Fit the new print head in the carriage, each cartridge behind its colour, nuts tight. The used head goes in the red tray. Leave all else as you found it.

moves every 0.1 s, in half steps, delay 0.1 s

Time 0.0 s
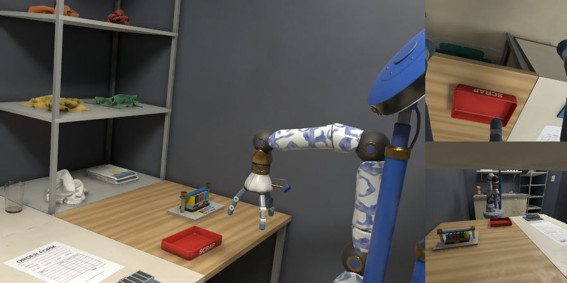C511 R553632608500600501425500434142t500418647i571541647m429541647e626559572

hold
R500498500
R500490500e500490500
R500478500e500478500
R500468500e500466500
R500462500e500460500
R500452500e500456500
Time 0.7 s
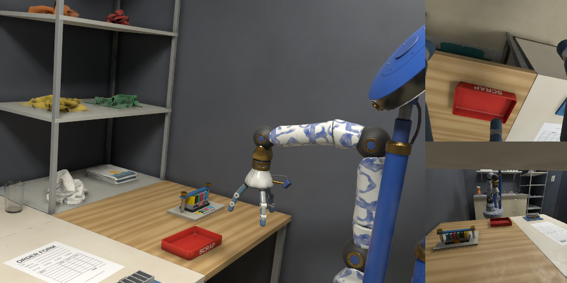C511 R553628607500600501425500434142t500418647i571541647m429541647e626555572

R500444500e500456500
R500448500e500456500
R500454500e500456500
R500456500e500456500
R500456500e500456500
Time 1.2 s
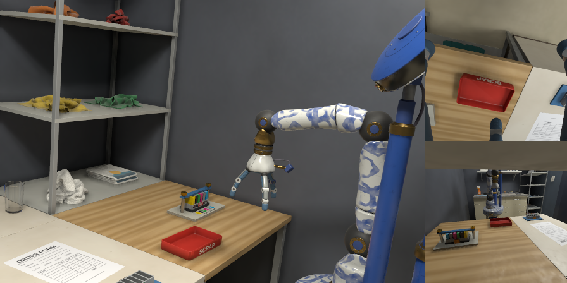C511 R553615607500600501425500434142t500418647i571541647m429541647e626544572

R500456500e500456500
R500458500e500456500
R500456500e500456500
R500454500e500456500
R502456501e500456500
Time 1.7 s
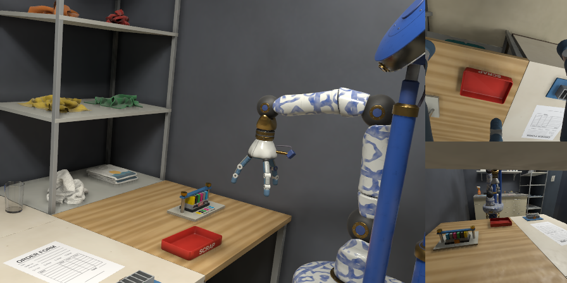C511 R553603607500600501425500434142t500418647i571541647m429541647e626532572

R502458501e500456500
R500458500e500456500
R500456500e500456500
R500456500e500456500
R500456500e500456500
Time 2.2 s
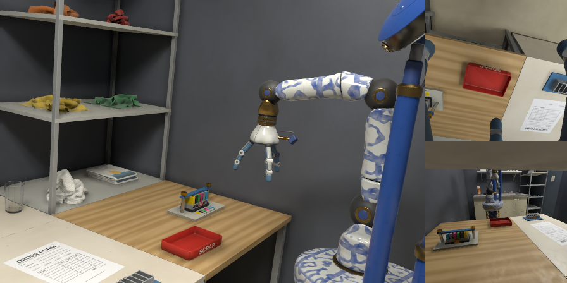C511 R553592607500600501425500434142t500418647i571541647m429541647e626521572

R500456500e500456500
R500456500e500456500
R500458500e500456500
R500458500e500456500
R500462500e500456500
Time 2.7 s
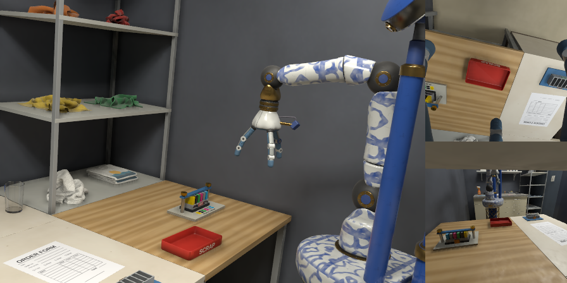C511 R553579607500600501425500434142t500418647i571541647m429541647e626507572

R500470500e499458502
R500480500e499472502
hold
hold
hold
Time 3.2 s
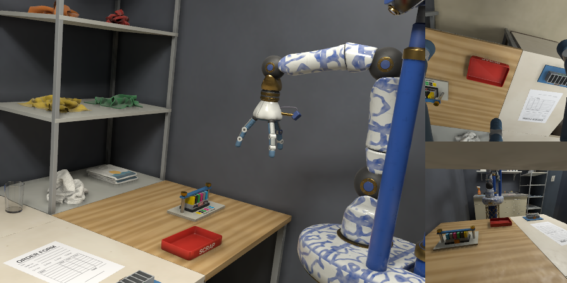C511 R553574607500600501425500433142t500418647i571541647m429541647e626501572

hold
hold
B503500499
B509499498
B517498497
B524496497
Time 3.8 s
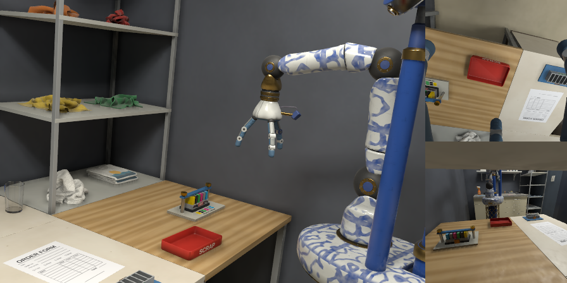C511 R552574609500600501425500434142t500418647i571541647m429541647e624501575

B530495495
B535495494
B539495493
B543494493
B547493492
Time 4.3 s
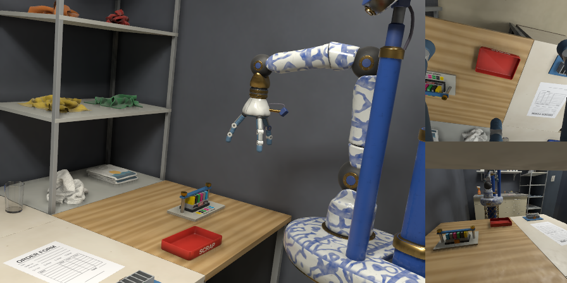C511 R544574624500600501424500435142t500418647i571541647m429541647e616501587

B549493492
B549493492
B548493492
B547493492
B544493492
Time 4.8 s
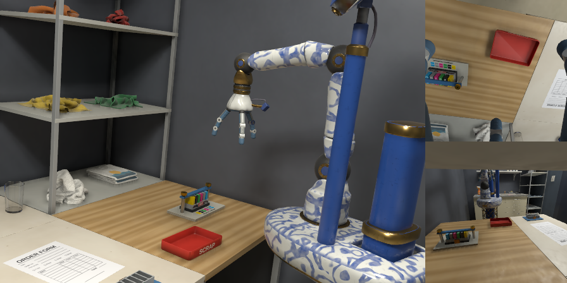C511 R533574648500600501422500437142t500418647i571541647m429541647e603501609

B541494493
B536495494
B530496495
B524497496
B517498497
